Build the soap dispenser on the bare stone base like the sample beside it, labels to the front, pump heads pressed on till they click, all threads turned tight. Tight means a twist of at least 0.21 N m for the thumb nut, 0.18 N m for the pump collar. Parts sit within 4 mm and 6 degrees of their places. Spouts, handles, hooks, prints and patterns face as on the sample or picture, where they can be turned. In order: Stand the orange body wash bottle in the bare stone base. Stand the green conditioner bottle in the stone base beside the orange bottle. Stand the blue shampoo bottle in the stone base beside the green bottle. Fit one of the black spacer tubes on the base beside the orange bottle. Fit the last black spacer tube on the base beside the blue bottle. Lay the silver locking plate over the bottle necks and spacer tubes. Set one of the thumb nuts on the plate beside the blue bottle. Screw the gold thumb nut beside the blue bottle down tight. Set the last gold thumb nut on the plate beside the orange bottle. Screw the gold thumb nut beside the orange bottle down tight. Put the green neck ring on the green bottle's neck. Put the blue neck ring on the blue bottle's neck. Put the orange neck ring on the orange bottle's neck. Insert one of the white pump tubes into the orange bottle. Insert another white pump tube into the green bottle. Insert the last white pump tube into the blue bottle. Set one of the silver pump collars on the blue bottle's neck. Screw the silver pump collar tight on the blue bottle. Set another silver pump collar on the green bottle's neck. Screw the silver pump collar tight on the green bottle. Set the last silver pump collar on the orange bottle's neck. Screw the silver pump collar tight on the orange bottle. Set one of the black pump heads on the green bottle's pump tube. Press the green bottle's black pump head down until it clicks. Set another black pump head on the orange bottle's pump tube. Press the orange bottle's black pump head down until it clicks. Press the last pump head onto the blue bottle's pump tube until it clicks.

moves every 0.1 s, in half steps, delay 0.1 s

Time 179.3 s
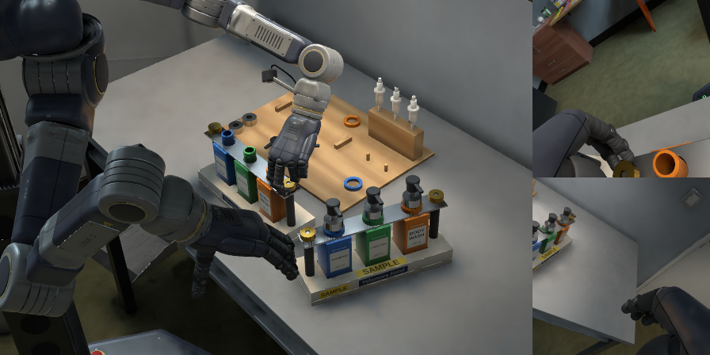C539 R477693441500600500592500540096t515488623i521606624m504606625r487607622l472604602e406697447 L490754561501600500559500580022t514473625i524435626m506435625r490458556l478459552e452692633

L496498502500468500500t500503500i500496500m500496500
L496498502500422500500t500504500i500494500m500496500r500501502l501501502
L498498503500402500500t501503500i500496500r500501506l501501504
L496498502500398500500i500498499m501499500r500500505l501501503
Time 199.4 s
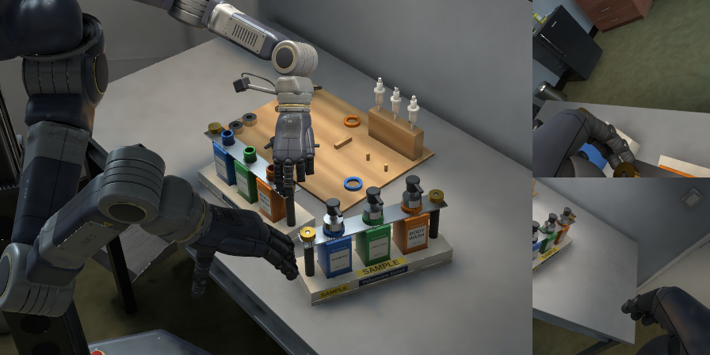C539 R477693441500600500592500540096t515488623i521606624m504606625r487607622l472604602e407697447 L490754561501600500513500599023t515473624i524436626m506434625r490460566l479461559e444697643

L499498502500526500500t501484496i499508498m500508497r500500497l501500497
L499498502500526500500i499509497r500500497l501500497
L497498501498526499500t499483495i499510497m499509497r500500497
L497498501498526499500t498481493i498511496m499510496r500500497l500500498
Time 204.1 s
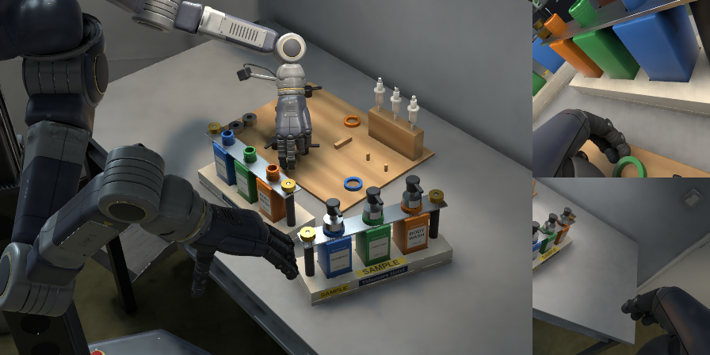C539 R477693441500600500592500540096t515488623i521606624m504606625r487607622l472604602e407698447 L488784620500600500499500600040t516482624i524427625m506426625r490460566l479461559e421706656

L497500501498502499500t500496500i500504500m500504500
Lt500495500i500504500m500504500
Lt500499500i500499500m500504500
Lt500497499i500501500m500501500
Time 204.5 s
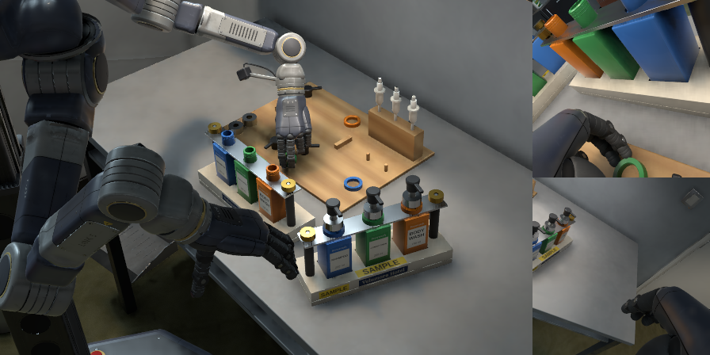C539 R477693441500600500592500540096t515488623i521606624m504606625r487607622l472604602e407698447 L488784620500600500500500600035t515481625i524430625m506431625r490460566l479461559e421706656

L498498499t500491498i500503499m500502499r500500498l500500499
L497480501t500485497i499506499m500504498r500500497l500500497
L499454502t501484497i499507498m500506497
L499428502m500507498r500500497l501499497e491478528
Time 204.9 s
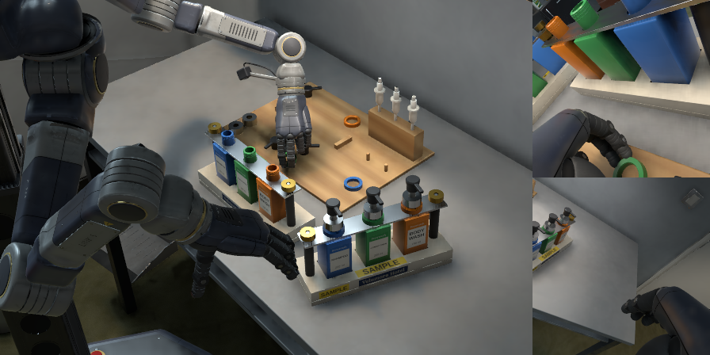C539 R477693441500600500592500540096t515488623i521606624m504606625r487607622l472604602e407698447 L488782620500600500500500600033t515479624i524430625m506430625r490460565l479461558e421705657

L497410501r500500497e492470533
L496404499r500500497l501499498e494470530
L493404493i499507499r500500497l500500498e495474525
L486410478e495478521
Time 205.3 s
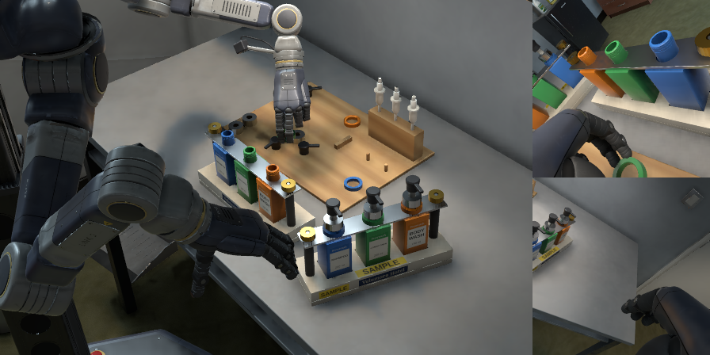C539 R477693441500600500592500540096t515488623i521606624m504606625r487607622l472604602e407697447 L488764620501600500500500600033t515479624i524431625m506431625r491460561l479460555e418700663

L477420460r499500497l500500498e494484515
L468438441e494492508
L460458428
L455474420r500499499l500499499
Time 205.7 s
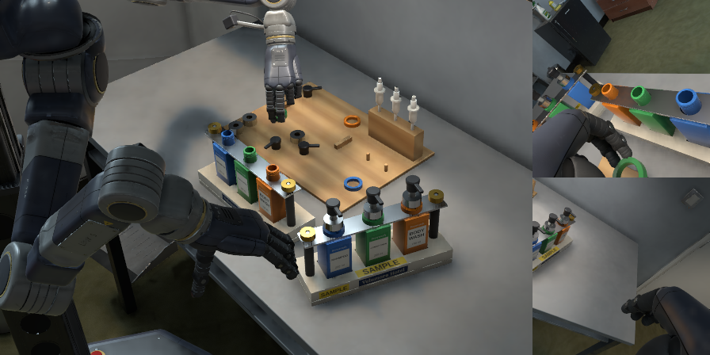C539 R477693441500600500592500540096t515488623i521606624m504606625r487607622l472604602e407697447 L484746611501600500500500600033t515478624i524430625m506431625r490460558l479460552e417696667

L453482416
L456488416
L459494425r500498499l500499499e511510488
L471512451e507508490
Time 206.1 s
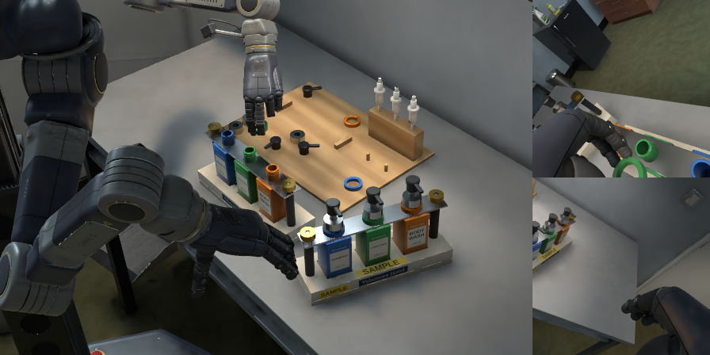C539 R477693441500600500592500540096t515488623i521606624m504606625r487607622l472604602e407697447 L474742593500600500500500600033t515478624i524430625m506431625r490459557l478459551e416700664

L486524478500500500500
L495520494
hold
hold
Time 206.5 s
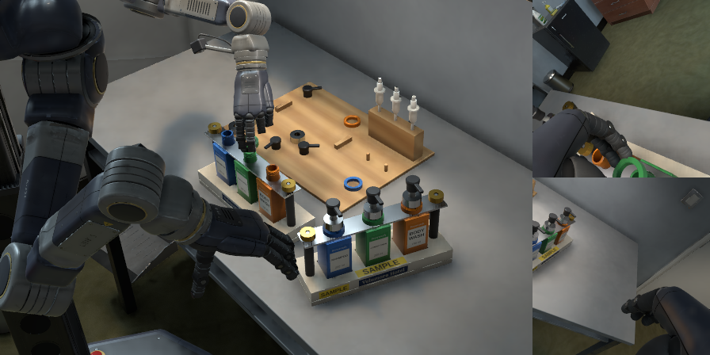C539 R477693441500600500592500540096t515488623i521606624m504606625r487607622l472604602e407697447 L471746586500600500500500600033t515478624i524430625m506431625r490458556l478458551e417701663

hold
L498502503
L497508505
L497512505
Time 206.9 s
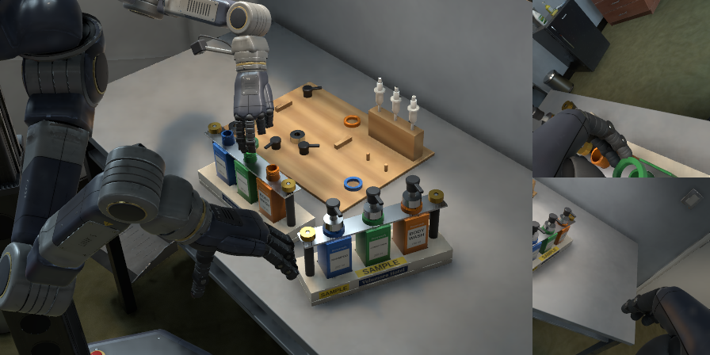C539 R477693441500600500592500540096t515488623i521606624m504606625r487607622l472604602e407697447 L471746586500600500500500600033t515478624i524430625m506431625r490458556l478458551e416702663

L498514503
L497516501
L497518501
L497518501
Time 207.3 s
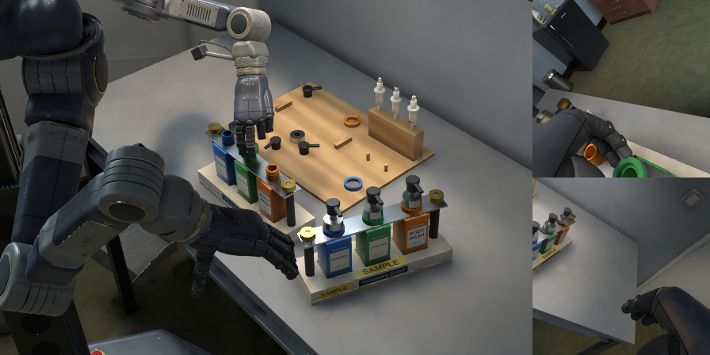C539 R477693441500600500592500540096t515488623i521606624m504606625r487607622l472604602e407697447 L470750586500600500500500600033t515478624i524430625m506431625r490458556l478458551e415703662

L497518501
L499516502
L499516502
hold
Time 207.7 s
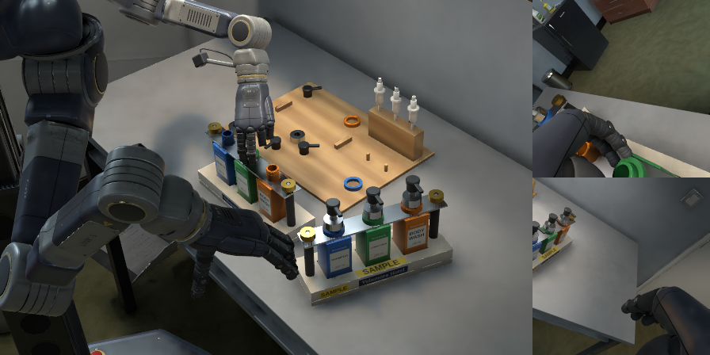C539 R477693441500600500592500540096t515488623i521606624m504606625r487607622l472604602e407697447 L470754586500600500500500600033t515478624i524430625m506431625r490458556l478458551e414705661

L497502501
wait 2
L499500502500498500500t501493499i500504499m500504499
Lt500501500i500501500m500501500
Lt500501500i500498500m500498500
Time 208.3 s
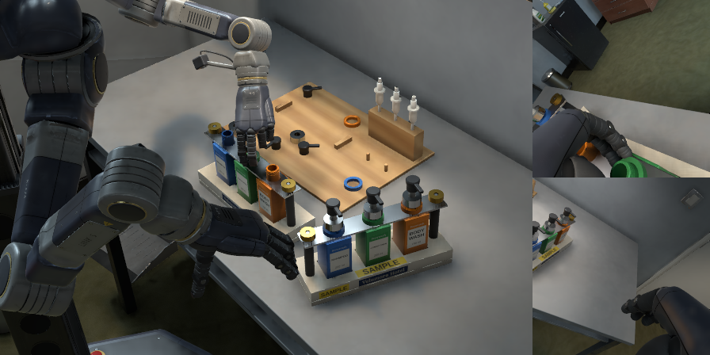C539 R477693441500600500592500540096t515488623i521606624m504606625r487607622l472604602e407697447 L471754586500600500499500600033t515479624i524431625m506431625r490458556l478458551e414705661

L497500501500502500500t500502500i500497500m500497500
Lt500503500i500496500m500496500
L499498502t500505500i500493500m500493500r500501502l500501501
L505480503500496500500t500505500i500493500r500503503l501502505
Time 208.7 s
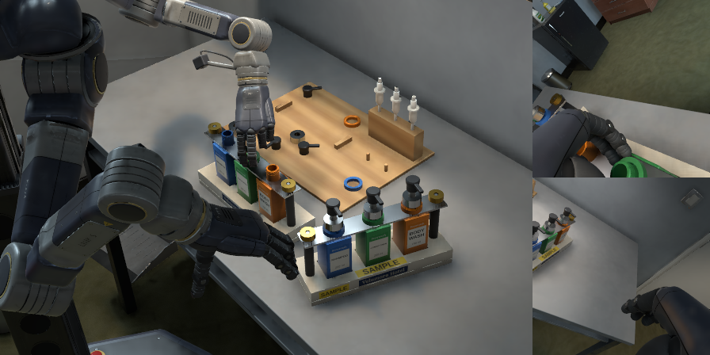C539 R477693441500600500592500540096t515488623i521606624m504606625r487607622l472604602e407697447 L471754586500600500500500600040t515482624i524427625m506427625r490458556l478458551e414705661

L514466505500488500500m500496500r500501506l500501504
L533476508500478500500t501500500i500499500r500501504l500501503
L551496514500468500500t500499500r500500503l501502503e511496498
L560506515498462499500r500500502l501502503e511500495
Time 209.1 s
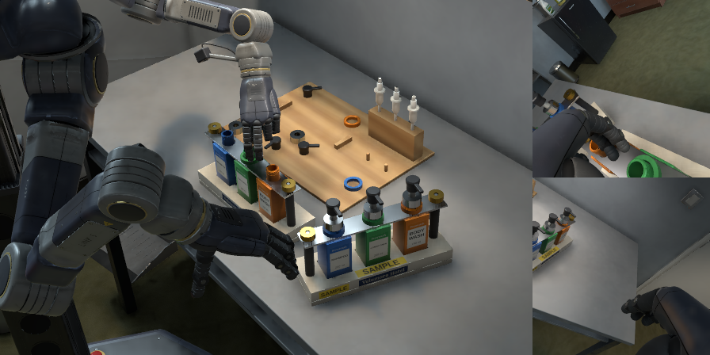C539 R477693441500600500592500540096t515488623i521606624m504606625r487607622l472604602e407697447 L476750587500600500488500599049t515485624i524421625m506422625r490460562l478460555e417703661

L561510513499460497500r500500502
L560512512500460500500r500500502l500500502
L559510514500462500500r500500502
L559512514501462498500
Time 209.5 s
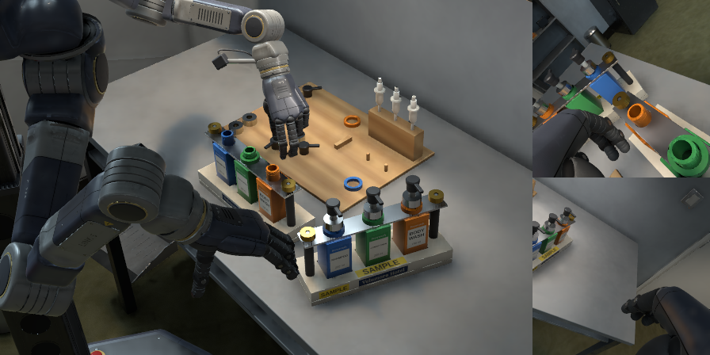C539 R477693441500600500592500540096t515488623i521606624m504606625r487607622l472604602e407698447 L490752590499600500459500591048t515485624i524422625m506422625r490460564l479462558e419704658

L560512515501462498500r500500501l500499501
L561510513499462497500
L560512512499460497500e523498484
L559514514500460500500
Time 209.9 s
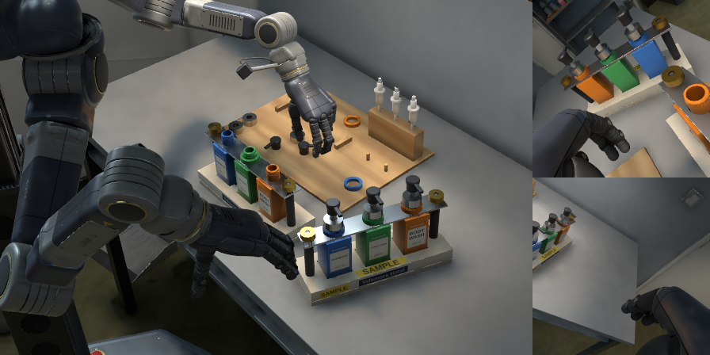C539 R477693441500600500592500540096t515488623i521606624m504606625r487607622l472604602e407697447 L504755593500600500434500575048t515485624i524422625m506422625r490460566l479461560e424705655

L559518514500462500500
L559534514501462498500
L554552513501464498500
L542572510499472497500
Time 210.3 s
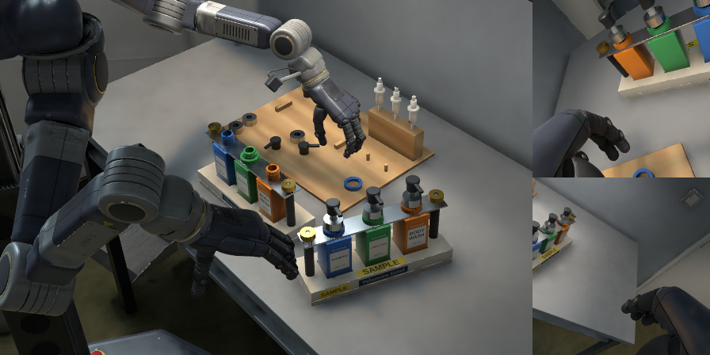C539 R477693441500600500592500540096t515488623i521606624m504606625r487607622l472604602e406697447 L518761596499600500415499552048t515485624i524422625m506422625r490460566l479461560e430706649

L527582507499482497500
L509568504501492498500e512508476
L499548502
L498524503
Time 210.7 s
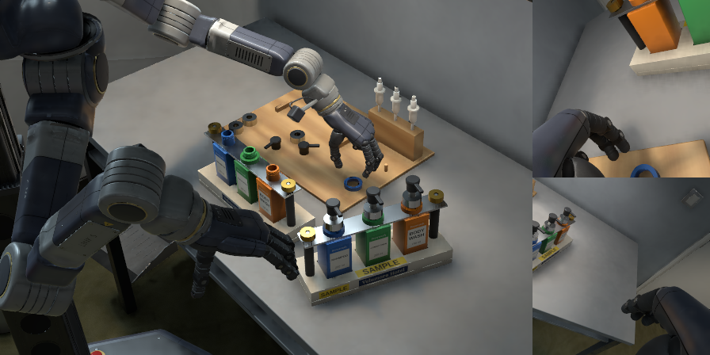C539 R477693441500600500592500540096t515488623i521606624m504606625r487607622l472604602e406697447 L523776597500600500409500542048t515485624i524422625m506422625r490460566l479461560e432708643

hold
hold
hold
L497510501
L496520499
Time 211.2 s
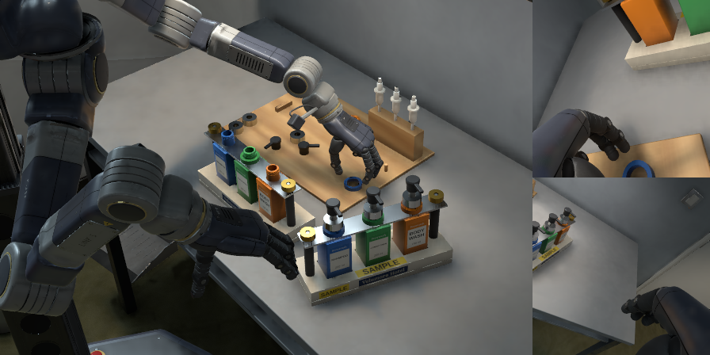C539 R477693441500600500592500540096t515488623i521606624m504606625r487607622l472604602e406697447 L523779597500600500409500542048t515485624i524422625m506422625r490460566l479461560e432708643

L496522499
L497516501498498499500t500496500i500504500m500504500
L497508501t500495500i500505500m500505500
L497502501500498500500i500505500m500505500
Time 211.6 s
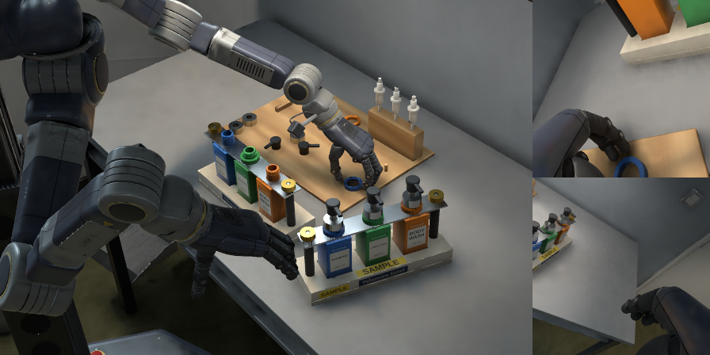C539 R477693441500600500592500540096t515488623i521606624m504606625r487607622l472604602e406697447 L523783597500600500409500542044t515483624i524424625m506424625r490460566l479461560e432709641

Lt500496500i500505500m500505500
L499498502500502500500t500496500i500505500m500505500
Lt500496500i500505500m500505500
L499500502t500499500i499500500m500501500
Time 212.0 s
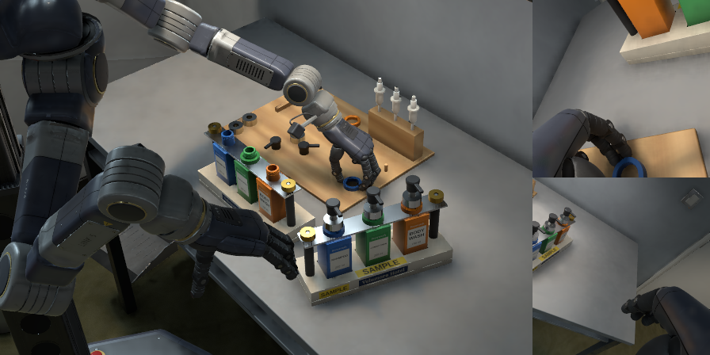C539 R477693441500600500592500540096t515488623i521606624m504606625r487607622l472604602e406697447 L523783597500600500409500542035t515480624i524430625m506429625r490460566l479461560e433709641

Lt501494499i499502499m500502499l500500499
Lt501488498i499504499m500504498r500500497l501500497
L496496502t501484497i500507499m500506498
L492476502500502500500r500500497l501499497
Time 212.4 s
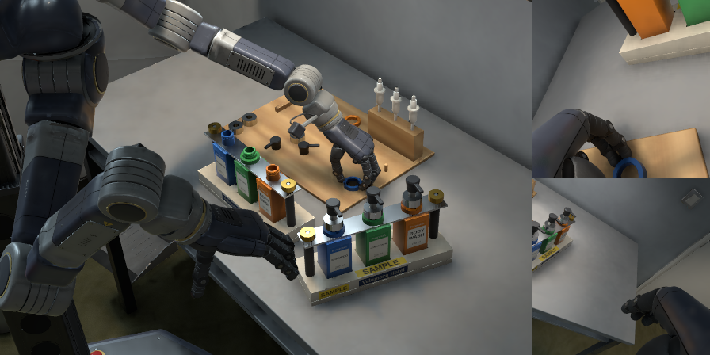C539 R477693441500600500592500540096t515488623i521606624m504606625r487607622l472604602e406697447 L523784597500600500409500542034t515479624i523430625m506430625r490460565l479461558e433709641

L484456501500506500500i499508498m500508498r500500497l500500498
L463444504500516500500r500500497l500500498
L441442505500528500500r500500497l500500498e458498546
L428446506500534500500t501485497r500500497l500499498e453496547
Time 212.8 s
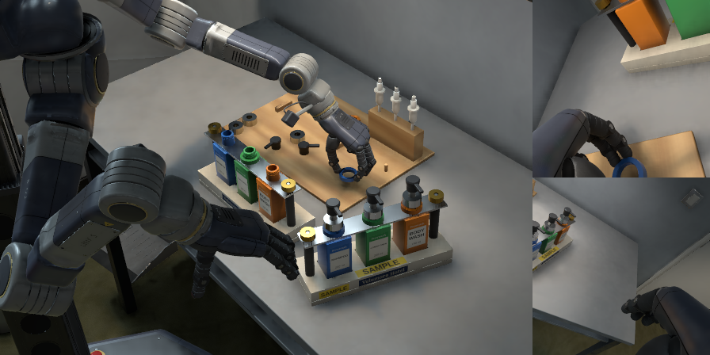C539 R478693441500600500592500540096t515488623i521606624m504606625r487607622l472604602e406697447 L519776597500600500412500547033t515479624i524431625m506431625r491460561l479461555e429709645

L424448508500534500500e453494543
L423450505499534502500r500499498l500499498
L423450505499536502500
L423450505499536502500
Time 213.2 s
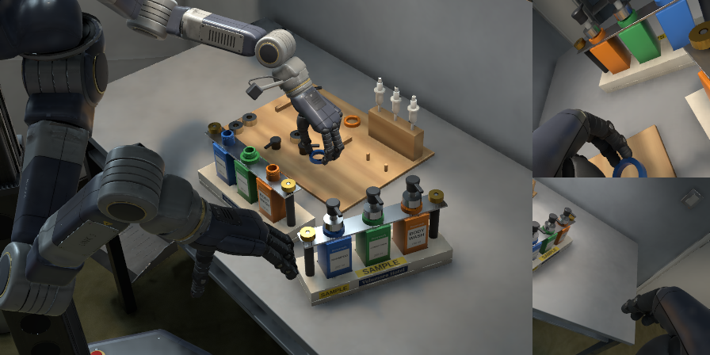C539 R477693441500600500592500540096t515488623i521606624m504606625r487607622l472604602e406697447 L503764598501600500426500568033t515479624i524431625m506431625r491460558l479459553e418708655

L425452506499534502500r499499499l500499499
L425452506499534502500e470480533
L422450507501536503500
L422450507501536503500i499507499r500498499
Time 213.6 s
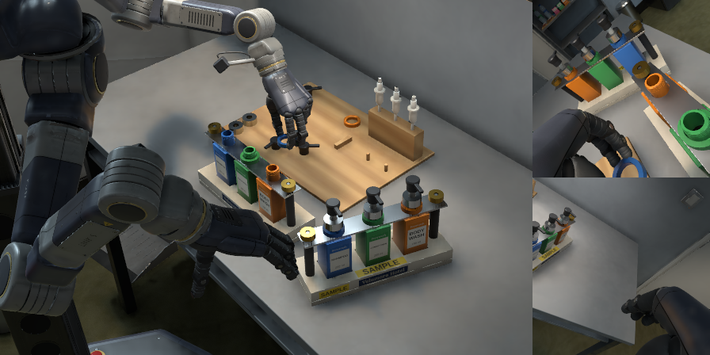C539 R477693441500600500592500540096t515488623i521606624m504606625r487607622l472604602e407698447 L485752599501600500449501586033t515479624i524431625m506431625r490459557l478458551e407705663

L425450506499536502500
L425452506499536502500
L423456505499534502500
L428478506500532500500e473482518
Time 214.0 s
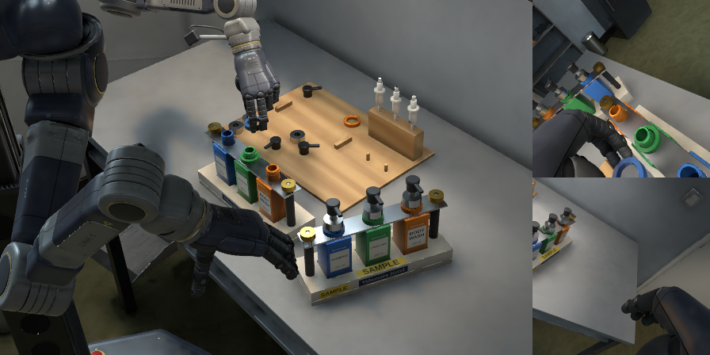C539 R477693441500600500592500540096t515488623i521606624m504606625r487607622l472604602e407697447 L469741601501600500474500597033t515479624i524431626m506431625r490457556l478458551e400701668

L438506505502528501500e473488511
L461526504501518503500e480500501
L484534501e489508495
L497524501
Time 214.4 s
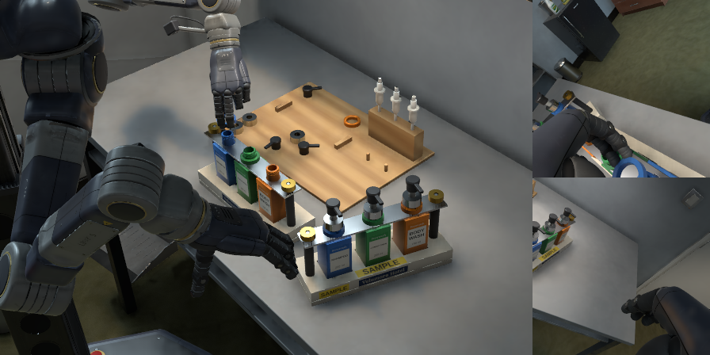C539 R477693441500600500592500540096t515488623i521606624m504606625r487607622l472604602e407697447 L458743601500600500491500600033t515479624i524431626m506431625r490457556l478458551e395700669

hold
L497500501
hold
hold
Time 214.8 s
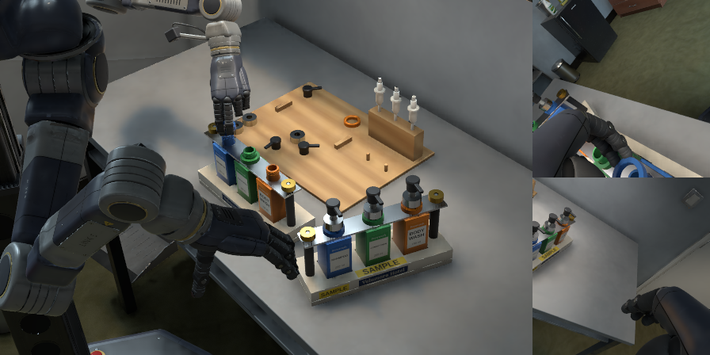C539 R477693441500600500592500540096t515488623i521606624m504606625r487607622l472604602e407697447 L458745601500600500490500600033t515479624i524431626m506431625r490457556l478458551e395701669

L499502502
L500508500
L498512499
L497514501
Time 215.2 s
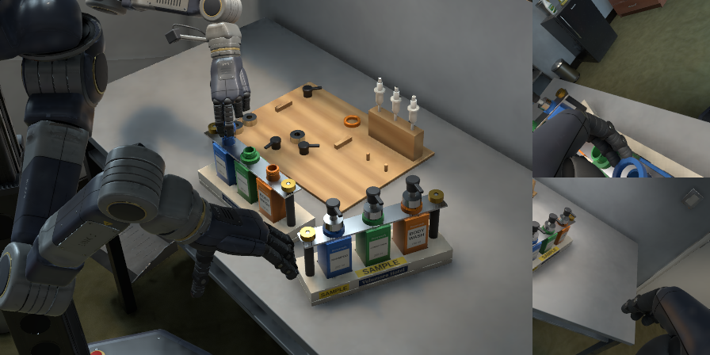C539 R477693441500600500592500540096t515488623i521606624m504606625r487607622l472604602e407697447 L458747601499600500490500600033t515479624i524431626m506431625r490457556l478458551e395701668

L498516503
L499518502
L497518501
L497518501
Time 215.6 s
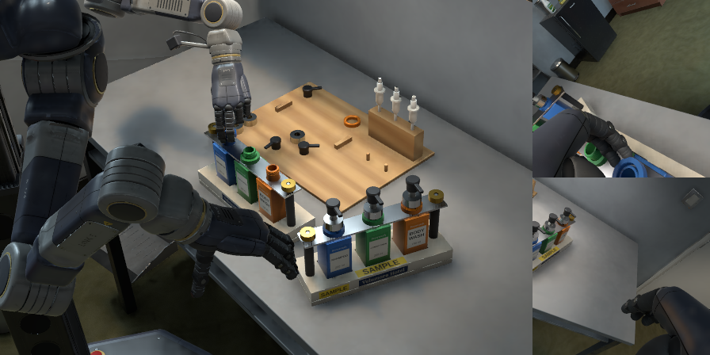C539 R477693441500600500592500540096t515488623i521606624m504606625r487607622l472604602e407697447 L458751601500600500490500600033t515479624i524431626m506431625r490457556l478458551e394702668

L497516501
L497514501
L499510502
hold
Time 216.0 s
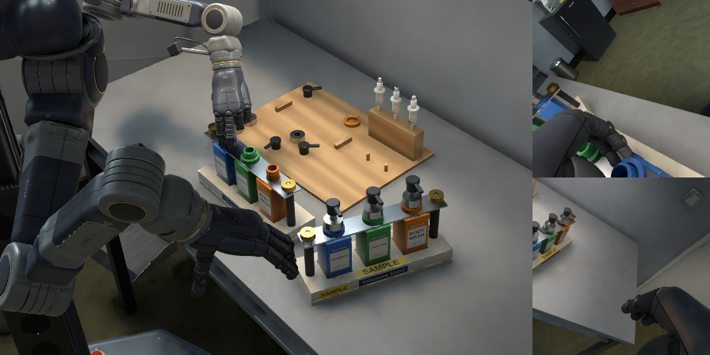C539 R477693441500600500592500540096t515488623i521606624m504606625r487607622l472604602e407697447 L458754601500600500490500600033t515479624i524431626m506431625r490457556l478458551e393703667

hold
Lt501489498i499505499m500505499
Lt500496500i500502500m500502500
Lt500501500i500499500m500499500
Lt500502500i500498500m500498500
Lt500503500i500497500m500497500
L499496502t500504500i500496500m500496500
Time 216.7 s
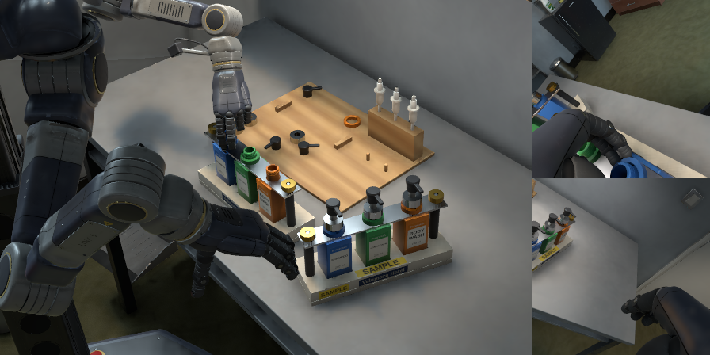C539 R477693441500600500592500540096t515488623i521606624m504606625r487607622l472604602e407697447 L458754601500600500490500600037t515481625i524429626m506429625r490457556l478458551e393703666

L501476503t500506500i500492500m500493500r500502504l501502502
L505454506500496500500t500502500i500496500m500496500r500501504l500501503
L522456520500480500500t500501500i500497500m500497500r500502507l500502505
L541470536498464499500l500500504
